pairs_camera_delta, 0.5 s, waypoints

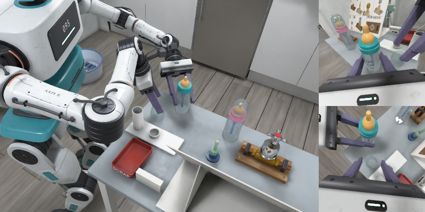R -4 -14 976, 33 63 71, 12 71 -69, 72. L 95 -20 1011, 20 94 -29, -97 15 -18, 57. Base. Camera 773, 2 -70 -72

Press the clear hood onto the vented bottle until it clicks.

R: position x=-2 y=+42 z=+41 rotation rx=+0.4 ry=-0.2 rz=+0.3 | L: position x=+0 y=+0 z=+0 rotation rx=+0.1 ry=-0.1 rz=-0.1 grip=-4 | base forward=+0 left=+0 turn_left=+0.0
